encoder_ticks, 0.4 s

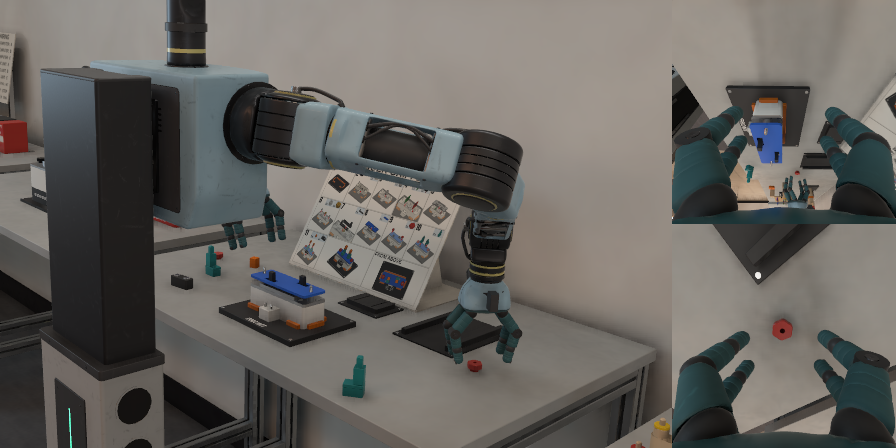R joints 80 65 -109 101 -101 63 -106, 435 -325 863, 0 0 -100, 82 -57 0, 70, tips 18 -43 131, 19 43 131, -19 43 131, -19 -43 131. L joints 83 79 -102 127 -89 60 44, 363 222 953, 1 -34 -94, 100 1 0, 85, tips 18 51 131, 19 -51 131, -19 -51 131, -19 51 131. Torso joints 770. Base. Camera -663 -1141 1422, 66 71 -25, 74 -67 4
2956,2788,805,3194,904,2762,839,70,18,-43,131,19,43,131,-19,43,131,-19,-43,131,2987,2949,885,3488,1038,2736,2554,85,18,51,131,19,-51,131,-19,-51,131,-19,51,131,770,0,0,2048

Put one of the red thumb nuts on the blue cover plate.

2945,2784,803,3194,897,2753,888,46,18,-31,131,19,31,131,-19,31,131,-19,-31,131,2987,2949,885,3487,1038,2736,2552,86,18,51,131,19,-51,132,-19,-51,132,-19,51,131,770,0,0,2048
